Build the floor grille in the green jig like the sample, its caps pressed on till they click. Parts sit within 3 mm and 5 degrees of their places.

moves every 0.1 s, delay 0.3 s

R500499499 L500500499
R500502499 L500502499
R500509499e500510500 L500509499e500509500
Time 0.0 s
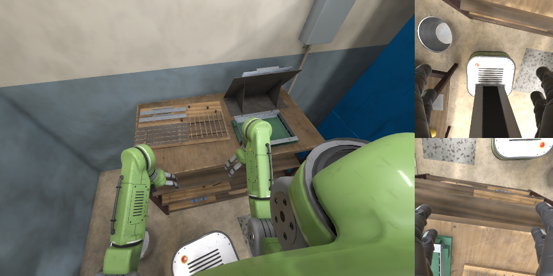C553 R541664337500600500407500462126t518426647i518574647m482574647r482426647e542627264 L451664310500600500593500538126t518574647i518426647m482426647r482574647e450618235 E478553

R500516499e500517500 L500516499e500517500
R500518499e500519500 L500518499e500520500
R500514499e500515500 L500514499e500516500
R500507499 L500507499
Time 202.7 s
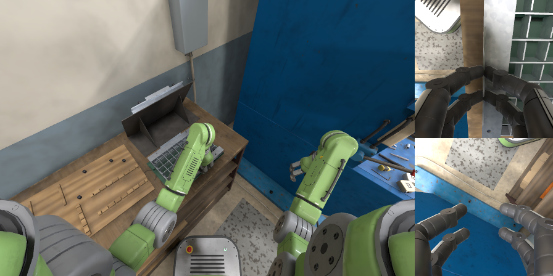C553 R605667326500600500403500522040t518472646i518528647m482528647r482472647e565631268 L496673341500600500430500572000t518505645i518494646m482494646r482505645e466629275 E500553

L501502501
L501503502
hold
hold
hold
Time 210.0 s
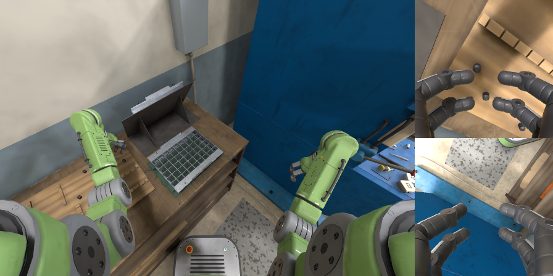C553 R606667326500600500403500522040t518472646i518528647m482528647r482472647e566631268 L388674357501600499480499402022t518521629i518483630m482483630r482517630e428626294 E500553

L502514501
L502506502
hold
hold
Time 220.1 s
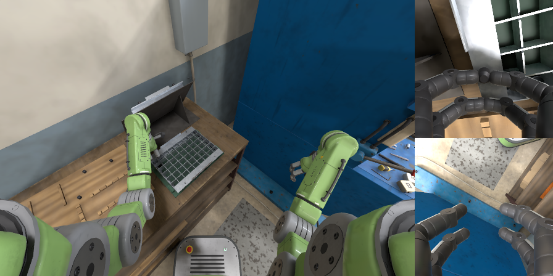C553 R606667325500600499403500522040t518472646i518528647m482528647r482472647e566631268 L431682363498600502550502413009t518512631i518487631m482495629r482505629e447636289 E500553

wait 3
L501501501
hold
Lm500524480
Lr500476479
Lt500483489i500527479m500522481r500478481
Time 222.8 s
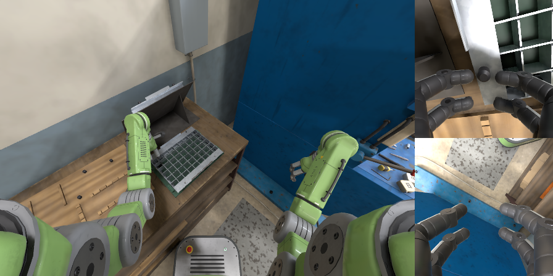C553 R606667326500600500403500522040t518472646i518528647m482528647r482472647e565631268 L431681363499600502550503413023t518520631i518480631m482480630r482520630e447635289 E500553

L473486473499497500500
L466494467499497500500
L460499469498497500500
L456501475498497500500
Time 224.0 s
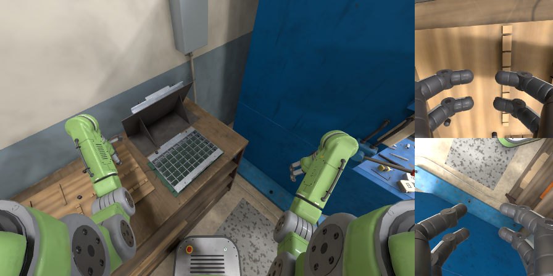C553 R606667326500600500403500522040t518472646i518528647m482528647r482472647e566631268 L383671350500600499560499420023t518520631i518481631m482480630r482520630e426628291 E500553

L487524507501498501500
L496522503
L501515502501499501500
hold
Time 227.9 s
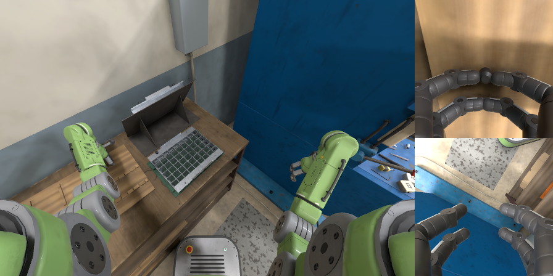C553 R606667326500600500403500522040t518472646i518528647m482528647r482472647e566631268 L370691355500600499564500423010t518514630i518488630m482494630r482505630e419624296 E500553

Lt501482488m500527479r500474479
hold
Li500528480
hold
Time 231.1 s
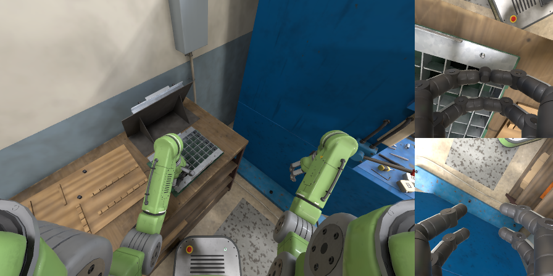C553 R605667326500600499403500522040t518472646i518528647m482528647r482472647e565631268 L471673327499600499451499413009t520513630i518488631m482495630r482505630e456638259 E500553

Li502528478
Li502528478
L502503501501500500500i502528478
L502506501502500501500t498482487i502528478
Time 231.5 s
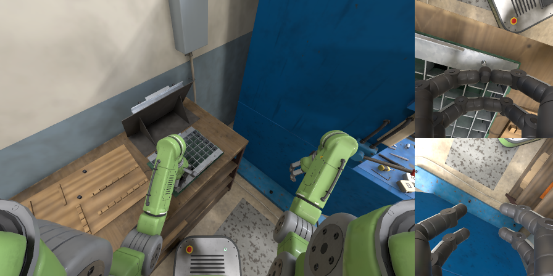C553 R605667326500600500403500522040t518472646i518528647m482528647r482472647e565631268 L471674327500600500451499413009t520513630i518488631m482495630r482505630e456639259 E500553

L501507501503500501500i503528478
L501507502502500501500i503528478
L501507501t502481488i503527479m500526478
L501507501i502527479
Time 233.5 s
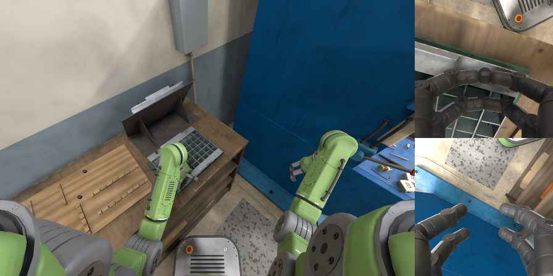C553 R605667326500600500403500522040t518472646i518528647m482528647r482472647e565631269 L472682328499600503451502413009t518513630i518488630m482495630r482505630e455644257 E500553

L500509501i502527480
L501501502500500500500
L501501502500500501500
hold
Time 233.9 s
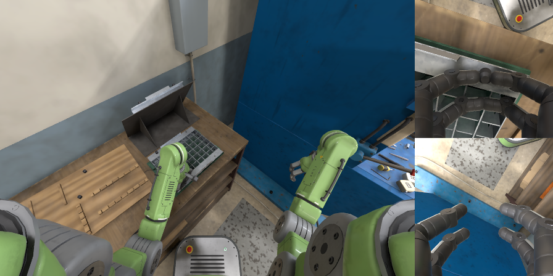C553 R605667326500600500403500522040t518472646i518528647m482528647r482472647e565631269 L472682328499600503451503413009t518514629i518488630m482495630r482505630e455644257 E500553

hold
hold
hold
L500500501
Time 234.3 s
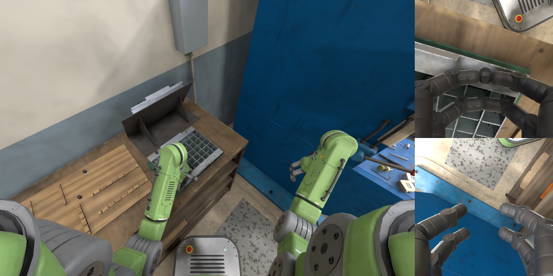C553 R605667326500600500403500522040t518472646i518528647m482528647r482472647e565631269 L472682328499600503450502413009t518514630i518488630m482495630r482505630e455644256 E500553

L500499501
L501498502
hold
L501498502
Lt501481486i500527478
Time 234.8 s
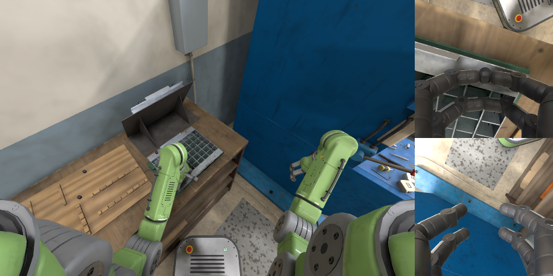C553 R605667326500600499403500522040t518472646i518528647m482528647r482472647e565631268 L472682327499600503451502413009t518513630i518488631m482495630r482505630e455644256 E500553

L501498502
hold
L501501501500500500500
hold
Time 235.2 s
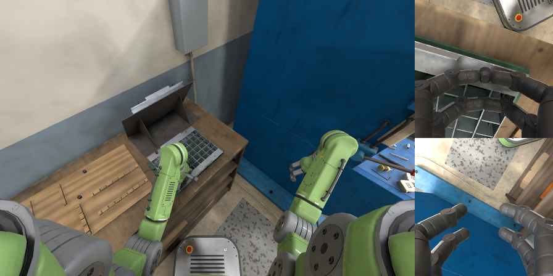C553 R606667326500600500403500522040t518472646i518528647m482528647r482472647e565631268 L472682327498600504450502413009t520513631i518488631m482495630r482505630e455644256 E500553

hold
hold
L501501501500500500500
hold
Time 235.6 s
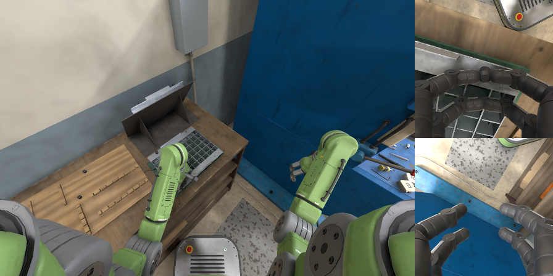C553 R606667326500600500403500522040t518472646i518528647m482528647r482472647e565631268 L472682327498600504450502413009t520513630i518488631m482495630r482505630e455644256 E500553

Lm500525478r500474478
Lm500524478r500475478
Lt498482487i500527479m500523479r500476479
L501500501t499491495i500515492m500511492r500489492
L501499501499499500500t501500500i500501500m500497500r500503500
L501498502t502501500i500499500m500496500r500504500
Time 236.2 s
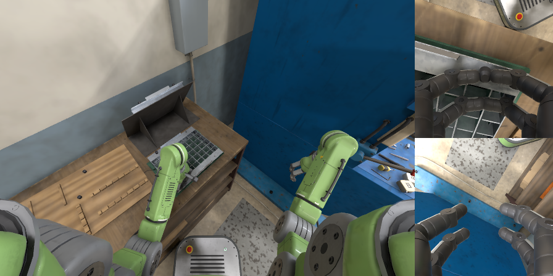C553 R605667326500600500403500522040t518472646i518528647m482528647r482472647e565631268 L472682327498600504450503413009t520513630i518488631m482495630r482505630e455644256 E500553

Lt501502499i500498499m500495500r500505500
Lt500501499i500498499m500496500r500504500
Lt500502499i500497500m500496501r500504501
Lt500508501i500493500m500488501r500512501
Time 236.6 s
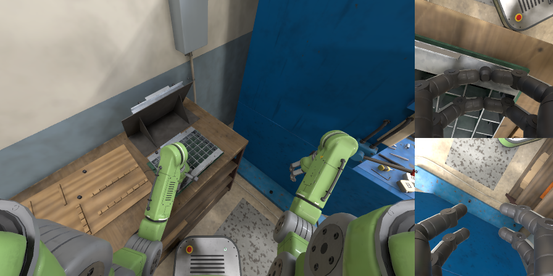C553 R605667326500600500403500522040t518472646i518528647m482528647r482472647e565631268 L472681327498600504451502413013t520516632i518487632m482492630r482508630e455643256 E500553

Lt499507500i500495500
Lt499503500m500492500r500508500
Lt499498499
Lt499497500
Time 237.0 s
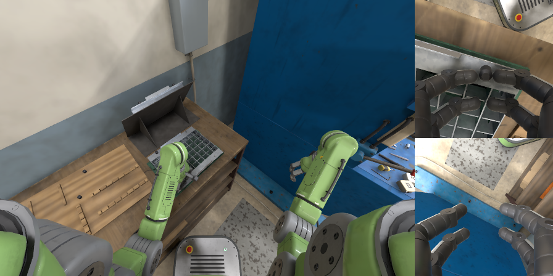C553 R605667326500600500403500522040t518472646i518528647m482528647r482472647e565631268 L472681328498600503451502413025t520522631i518481631m482482631r482518631e455643256 E500553

Li500500499m500501500r500499500
Lt500499500
hold
Lr500499500
L501493501
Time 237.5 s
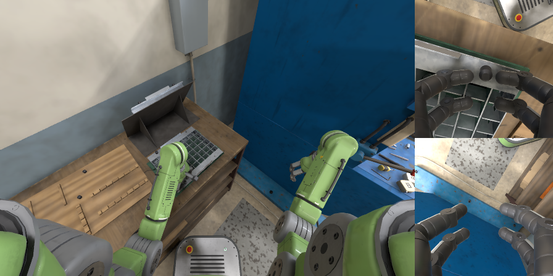C553 R605667326500600500403500522040t518472646i518528647m482528647r482472647e565631268 L472681327498600503451502413023t519520631i518481630m482480631r482520630e455643256 E500553

L500481501500501500500
L490477505499503500500
L475480512499506500500
L461487517499509500500
L453494519499511500500
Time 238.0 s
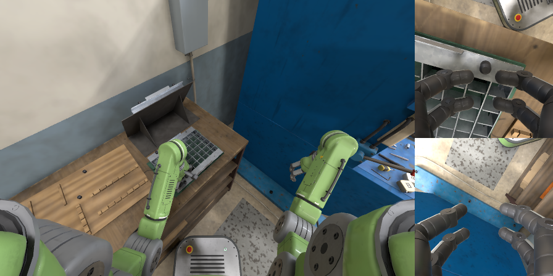C553 R605667326500600500403500522040t518472646i518528647m482528647r482472647e565631268 L468673329499600503448502415023t519520631i518481630m482480631r482520630e455641258 E500553

L449499516499511501500
L446500511500511501500
L445500504500511501500
L446500498500511501500
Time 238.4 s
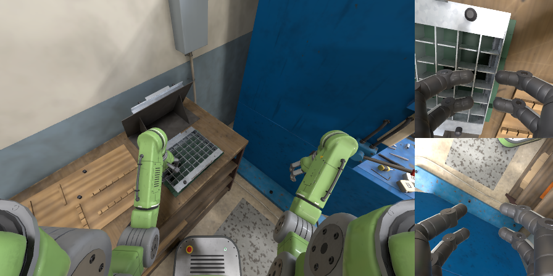C553 R605667326500600500403500522040t518472646i518528647m482528647r482472647e565631268 L447670335500600502435501424023t519520631i518481630m482480631r482520630e453636263 E500553

L446501494500511501500
L446501490500511501500
L447501488499511502500
L447500487499511502500
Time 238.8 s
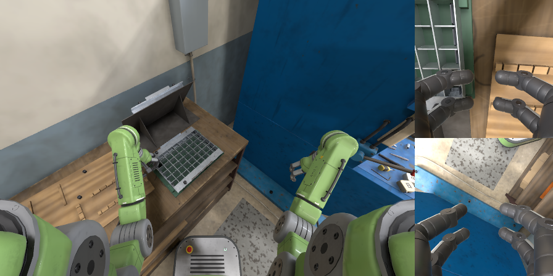C553 R606667326500600500403500522040t518472646i518528647m482528647r482472647e565631268 L423670334501600502424502436023t519520631i518481630m482480631r482520630e449634266 E500553

L447500486499511501500
L447500486499511501500
L447500486499512502500
L447500486500512502500
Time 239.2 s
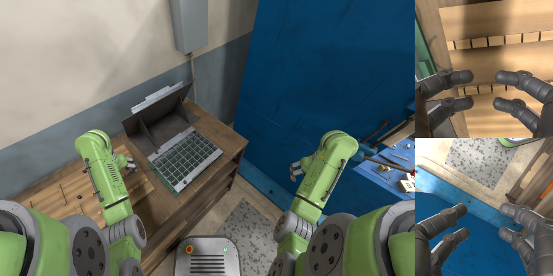C553 R606667326500600500403500522040t518472646i518528647m482528647r482472647e566631268 L403670328501600501415501447023t519520631i518481630m482480631r482520630e443632267 E500553

L447500486500511501500
L447500486499511501500
L448501486499511502500
L450503487499510502500
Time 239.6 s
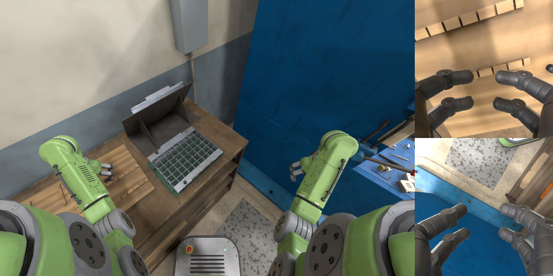C553 R606667326500600500403500522040t518472646i518528647m482528647r482472647e566631268 L377670321501600501406501465023t519520631i518481630m482480631r482520630e433628270 E500553

L458510489500509501500
L470519493500509501500
L484524497500506502500
L495523499
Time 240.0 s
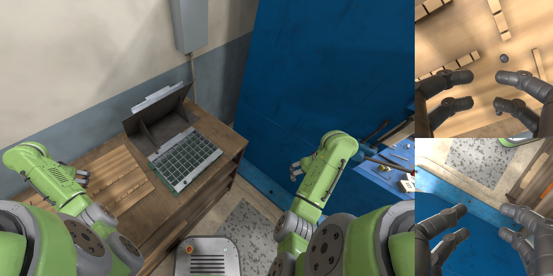C553 R606667326500600500403500522040t518472646i518528647m482528647r482472647e566631268 L358672315501600500403501477023t519520631i518481630m482480631r482520630e421625273 E500553

L501516501
hold
hold
hold
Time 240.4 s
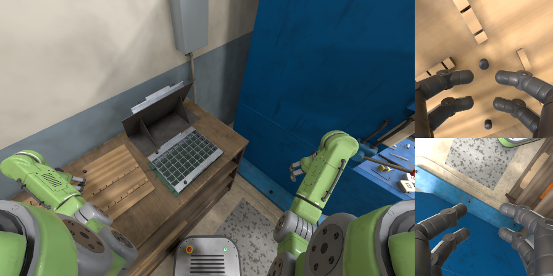C553 R606667326500600500403500522040t518472646i518528647m482528647r482472647e566631268 L354681314500600500402500483023t519520631i518481630m482480631r482520630e419627273 E500553

L501503501
L501511502500501500500
L501518503
L501520503
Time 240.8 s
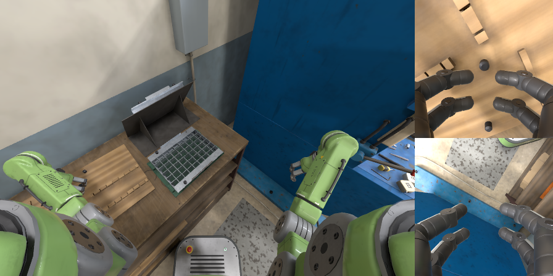C553 R606667326500600500403500522040t518472646i518528647m482528647r482472647e566631268 L354681314499600500402499482023t519520631i518481630m482480631r482520630e419627273 E500553

L500517501
L501513500
L501508500
L501504501
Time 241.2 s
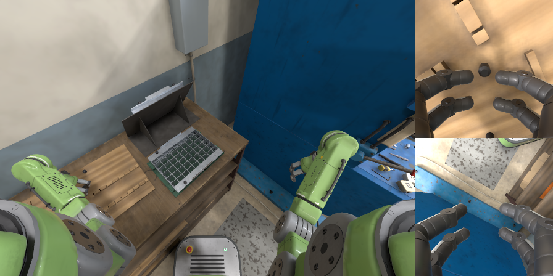C553 R606667326500600500403500522040t518472646i518528647m482528647r482472647e566631268 L354690315500600500401500483023t519520631i518481630m482480631r482520630e419629273 E500553

hold
hold
Lt500498500i500502500m500503500r500497500
Lt500495500i500505500m500505500r500495500
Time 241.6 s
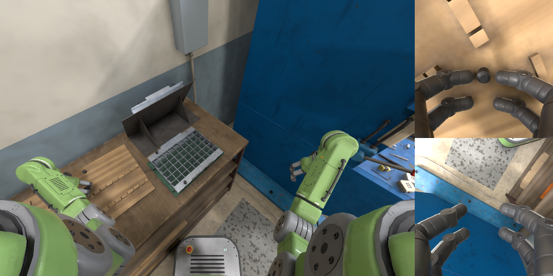C553 R606667326500600500403500522040t518472646i518528647m482528647r482472647e566631268 L353691315499600500401499483023t519520631i518481630m482480631r482519630e419630273 E500553

Lm500505500
Lt500496500i500505500m500505500r500495500
Lt500497500i500505500m500505500r500495500
Lt500502500i500500501m500505500r500495500
Li500499500m500505500r500495500
Lm500505500r500495500
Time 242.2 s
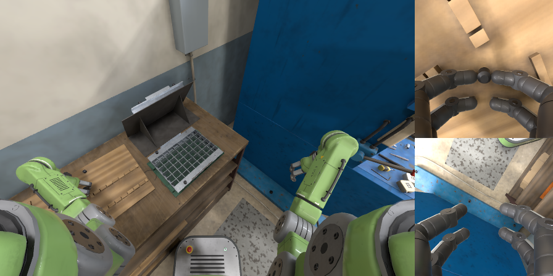C553 R606667326500600500403500522040t518472646i518528647m482528647r482472647e566631268 L354691315499600500401499483013t519515631i518486630m482486631r482514630e419630273 E500553

Lm500505500r500495500
Lm500505500r500495500
Lt500491496i500512494m500510493r500491494
Lt500496500i500502500m500503499r500498500
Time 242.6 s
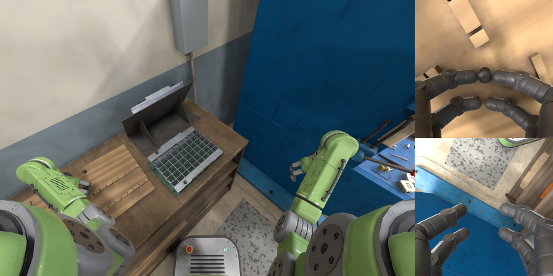C553 R606667326500600500403500522040t518472646i518528647m482528647r482472647e566631268 L354691315499600500401499483016t519517631i518485631m482492631r482507631e419630273 E500553

Lt500498500i500501500m500503499r500497499
Lt500492496i500511494m500513492r500487492
Lt500485490i500522484m500523482r500477482
Lt500482487i500526480m500527476r500474477
